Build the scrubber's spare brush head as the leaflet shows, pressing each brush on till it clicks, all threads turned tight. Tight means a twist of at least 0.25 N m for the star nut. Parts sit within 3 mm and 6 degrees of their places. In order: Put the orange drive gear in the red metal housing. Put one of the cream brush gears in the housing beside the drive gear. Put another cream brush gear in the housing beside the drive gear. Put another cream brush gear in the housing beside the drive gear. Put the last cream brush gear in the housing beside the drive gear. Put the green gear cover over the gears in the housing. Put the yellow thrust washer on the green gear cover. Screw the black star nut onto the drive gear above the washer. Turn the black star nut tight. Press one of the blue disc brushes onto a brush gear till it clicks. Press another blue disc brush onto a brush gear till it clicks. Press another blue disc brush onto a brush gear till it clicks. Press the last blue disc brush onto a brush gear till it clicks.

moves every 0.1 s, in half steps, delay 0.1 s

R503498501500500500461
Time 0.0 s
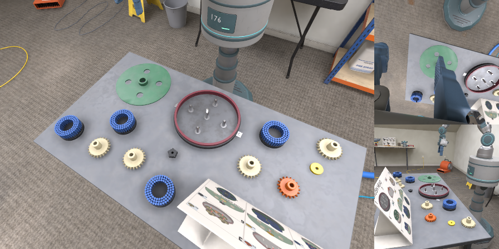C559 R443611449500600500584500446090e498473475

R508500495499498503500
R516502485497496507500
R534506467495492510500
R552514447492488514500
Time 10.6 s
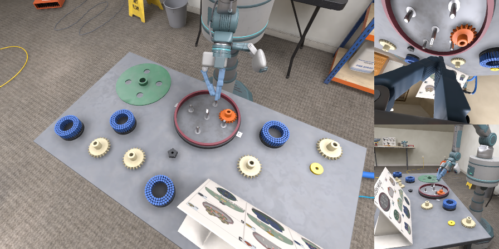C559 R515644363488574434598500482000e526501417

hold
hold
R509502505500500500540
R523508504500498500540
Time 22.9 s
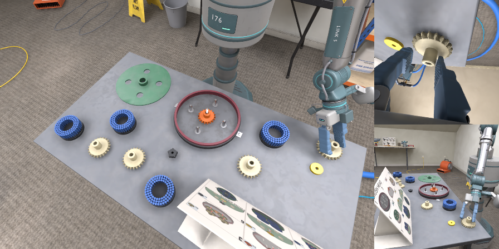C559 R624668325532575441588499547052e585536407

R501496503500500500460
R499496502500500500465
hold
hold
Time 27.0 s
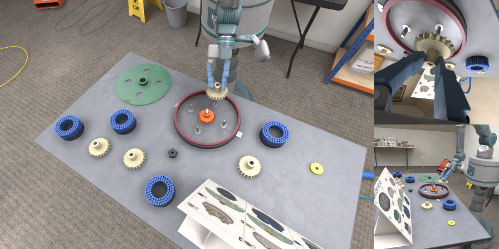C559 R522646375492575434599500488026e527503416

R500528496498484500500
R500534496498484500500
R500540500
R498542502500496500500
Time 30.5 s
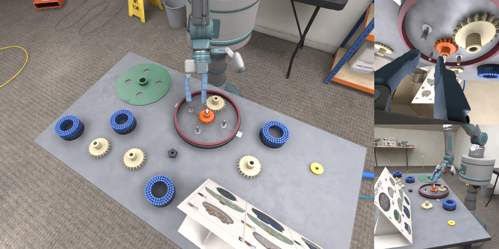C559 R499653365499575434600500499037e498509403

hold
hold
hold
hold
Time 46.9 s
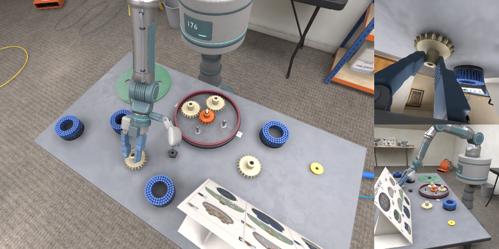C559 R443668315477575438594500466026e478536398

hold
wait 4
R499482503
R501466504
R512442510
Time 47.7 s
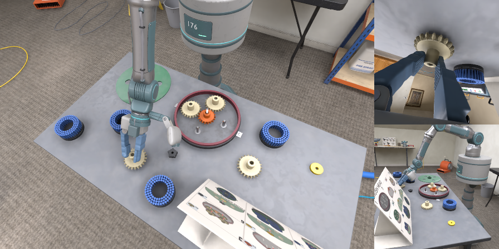C559 R443665315477575438594500466026e478533398

R529426521500498500500
R552424537500494500500
R570434547500492500500
R582444554500492500500
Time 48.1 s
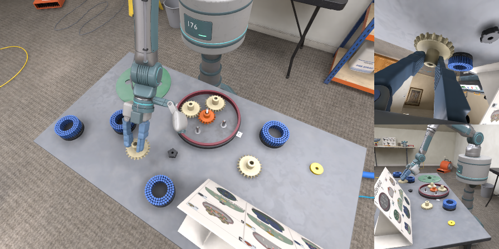C559 R452651321479575437595500469026e483517402

R586452558500492500500
R588462560500490500500
R591472561501488498500
R594484563501488498500
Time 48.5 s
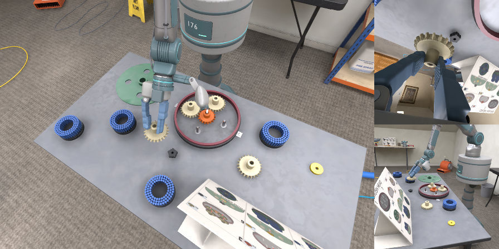C559 R470643334483575436597500475026e492505406

R595492564500488500500
R594500566500486500500
R593506562500484500500
R588510559500484500500
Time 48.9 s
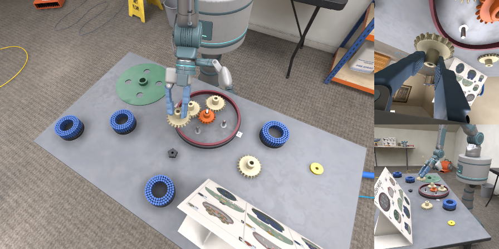C559 R490642347489575435599500484026e501500407

R579512553500486500500
R557510542500490498500
R535506527500494498500
R515502513
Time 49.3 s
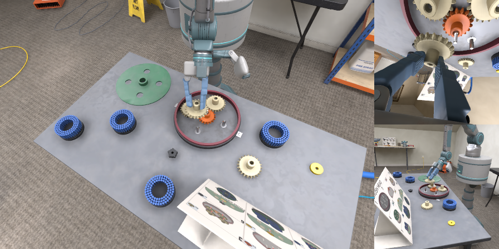C559 R502645355494575434600500491026e507501405

R504498506
hold
hold
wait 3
R497500490500494500500
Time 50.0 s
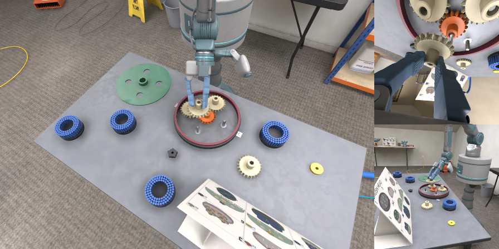C559 R503645355495575434600500492026e508502405

R498506478500490500500
R496512462500488500500
R494514450498490500500
R495520452500490500500
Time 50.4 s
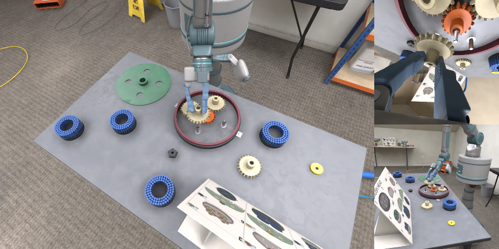C559 R503647349499575434600500499026e506504404

R496524464500490500500
R498532482
R498540496498498500500
R500544502
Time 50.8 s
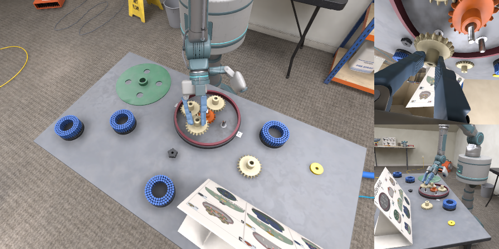C559 R502655342503575434600500504026e503513399

R500544504
R498536504
R498524504
hold
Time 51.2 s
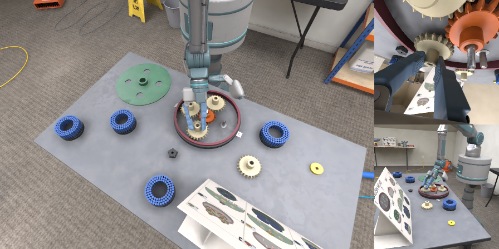C559 R503663342503575433600500504026e503519396

hold
hold
R498498502500500500511
hold
hold
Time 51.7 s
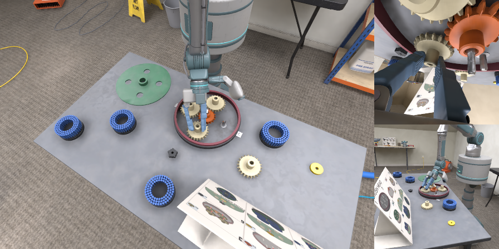C559 R503664342503574433600500505036e503521395

hold
hold
hold
R502486502
R504474502500498500500
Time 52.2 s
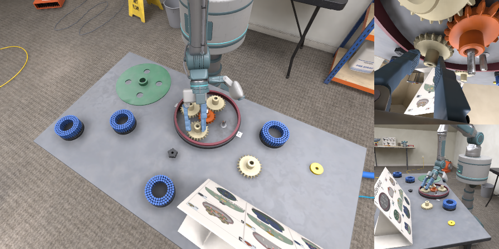C559 R503664342503575433600500505037e503521395

R508458502
R512450499500498500514
R531458486500498500500
R552470469500496500500
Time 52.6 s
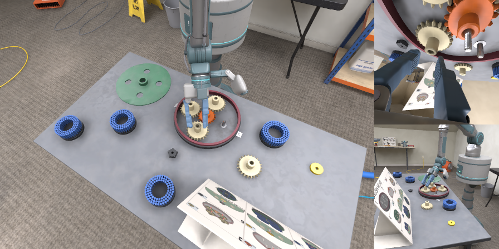C559 R505656342504574433600500506037e504514398

R573486456500492500500
R586496450500492500500
R591502448500492500500
R590502447500492500500
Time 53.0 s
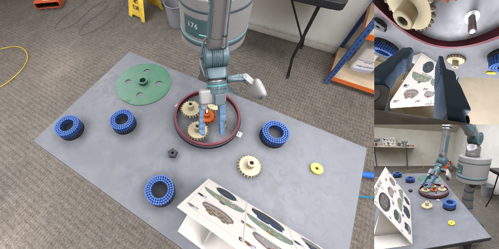C559 R520654332507575434599500510051e515512397

R589502448500494500500
R587502449500494500500
R583502453
R571498456500496498500
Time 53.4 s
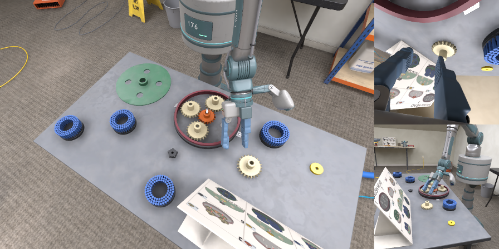C559 R541656319509575435599501515051e531518396

R551498470
R531498483
R515498494498498500500
hold
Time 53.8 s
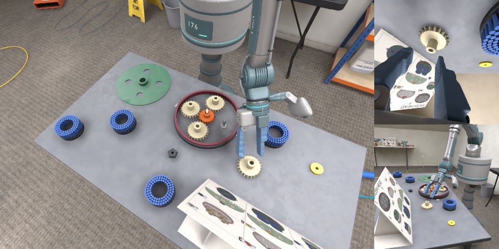C559 R549656313511575435599500516051e536520395

hold
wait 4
R498498502
hold
hold
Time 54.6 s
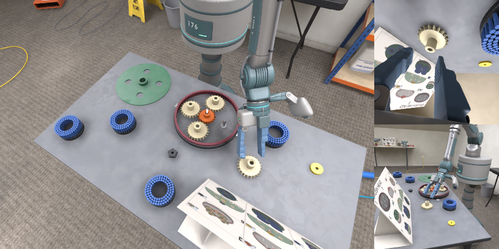C559 R549656313511575435599500517051e535520395

R499496504
R500498502
R499504494
R497516483
R498534477
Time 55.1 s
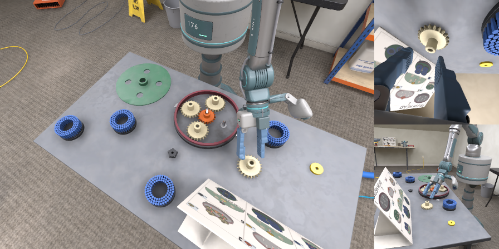C559 R549658312511575435599500517051e535523394

R499546480
R500544488
R499532494500500500500
R498514500
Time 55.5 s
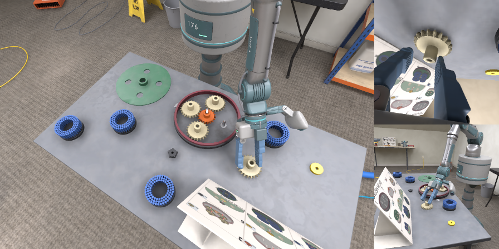C559 R549667308511575435599500517051e535532391

R500502502
hold
R500496502500500500460
R500496502500500500460
R500496502500500500460
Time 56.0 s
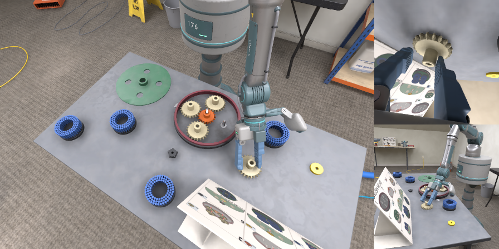C559 R549668308511575435599500517051e535533391

R500498502500500500460
R500498502500500500472
hold
hold
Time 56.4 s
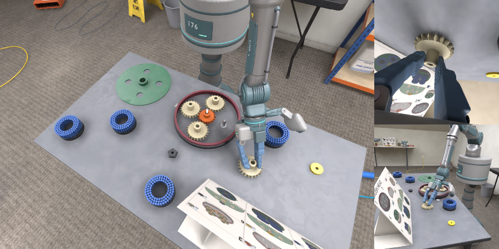C559 R549668308511576435599500517026e535533391

hold
R499486504
R499472506
R496450513
R490438527
R477440551500502500500
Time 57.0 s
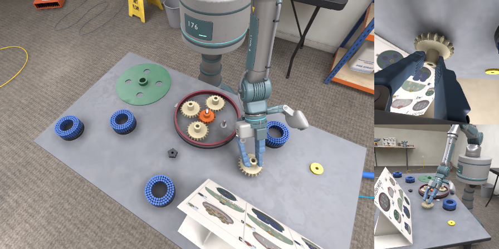C559 R548662310511575435599500517026e535524393

R469454576
R463466589500502500500
R461474595500502500500
R461478597500504500500
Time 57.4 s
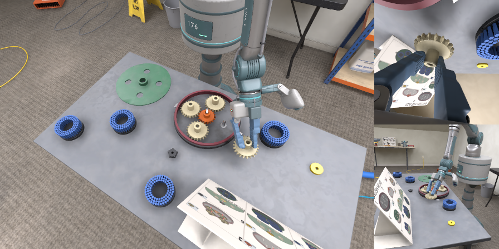C559 R542653325510575435599500515026e531512398

R461478597
R461478595500504502500
R461478596500504502500
R464480588500504500500
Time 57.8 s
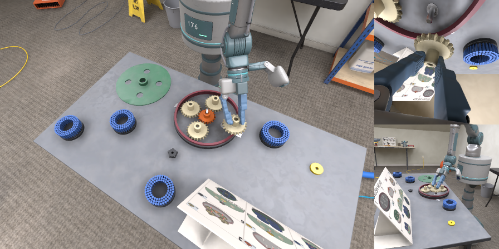C559 R534649343509575435599500513026e528506401

R468482576500504500500
R477488556
R486490537500502500500
R494494517
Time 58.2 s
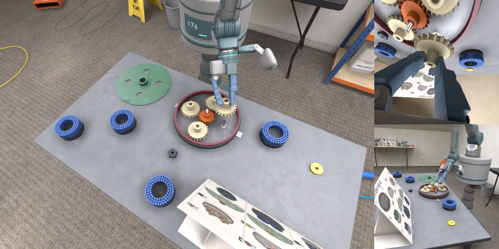C559 R528645359507575435599500511026e524502404

R497496508
hold
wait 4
R501502492
R500506480500498500500
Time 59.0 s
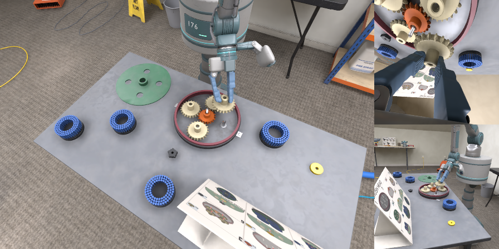C559 R527645360507575435599500510026e523502404

R502512464500496500500
R503516454
R503522460500496500500
R503526472
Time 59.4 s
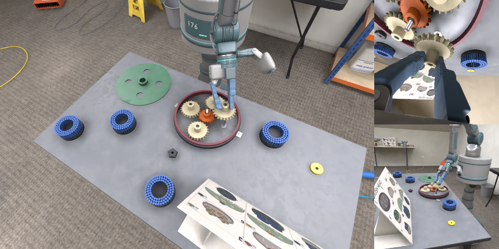C559 R528648353508576435599500512026e523504402

R500532488498498500500
R500540498
R500542502
R499540504
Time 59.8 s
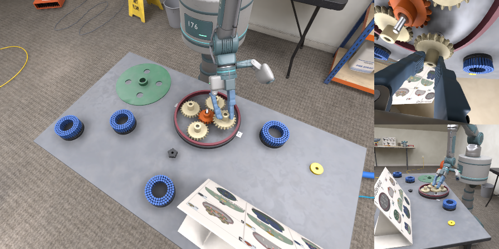C559 R528657349510575435599500514026e522514396

R497534504
R497522504
R497510504
hold
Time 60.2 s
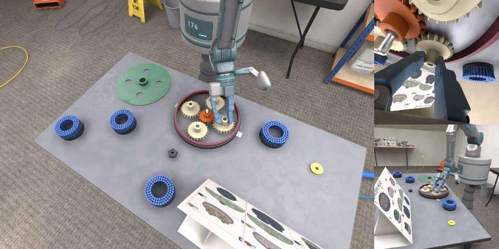C559 R528664349509575435599500514026e523520394

hold
R497498504500500500511
hold
hold
hold
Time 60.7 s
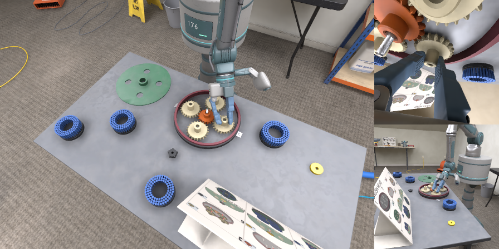C559 R528664349510575435599500514027e522520394

hold
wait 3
R502486502
R503472505500500500500
R499454506
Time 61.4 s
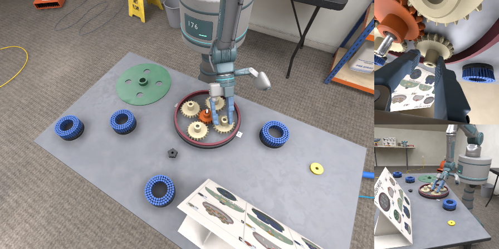C559 R528663349509575435599500514037e523520394

R490446511500502500525
R466452525500510500500
R439462544502518500500
R419474557502524500500
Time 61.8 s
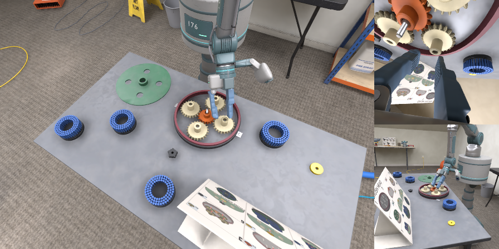C559 R526654352508575435599500511040e521510399

R411486562502528500500
R408496564502530500500
R408502567502532500500
R408506568500532500500
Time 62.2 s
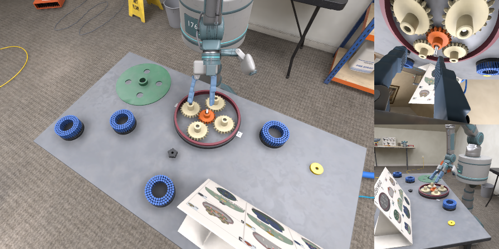C559 R506651366494576436599499490062e508507401

R407510567500534502500
R408512567502534502500
R408512567502536501500
R407512567502536499500
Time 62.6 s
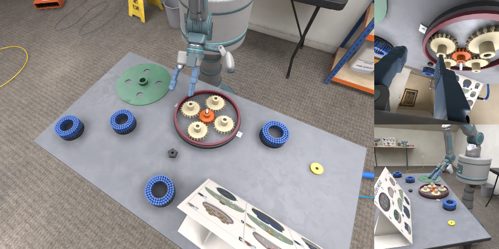C559 R486653379479577440594500466062e494510402

R406514566502536499500
R408514567502538499500
R410514568501538502500
R411514568501538502500
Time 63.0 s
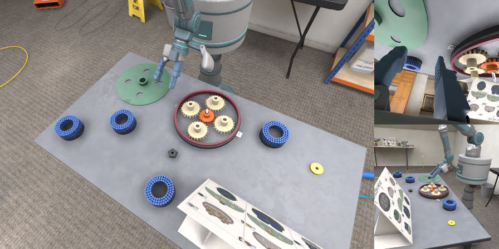C559 R467656393465578448582499442062e478515406

R412516566503538500500
R417514560503536500500
R427512555500530500500
R449508540500522500500
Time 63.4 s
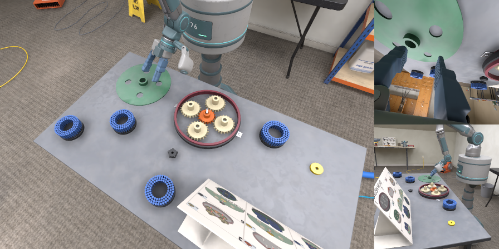C559 R451659405454579459566500425062e467517411

R469504527502514501500
R486500512502508501500
hold
hold
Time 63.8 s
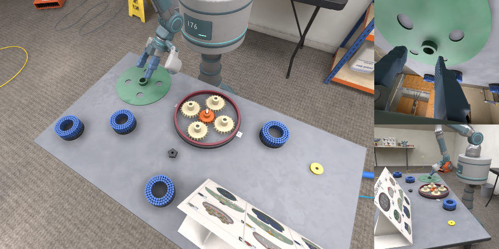C559 R443661411449579465557500418062e461518415

hold
hold
hold
R503498499
R506500499
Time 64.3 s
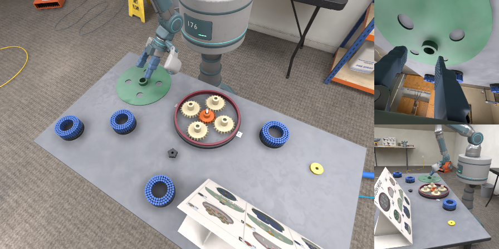C559 R443661411449579465557500418062e461518415

hold
R502498501
hold
R500498500
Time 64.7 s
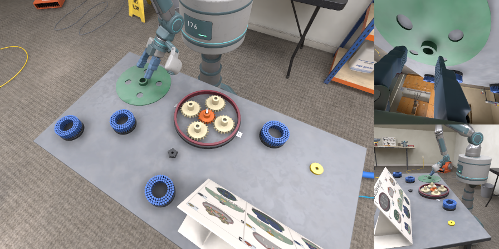C559 R443661411449579465557500418062e462519414

R495504497
R490512490
R483526486
R479536485
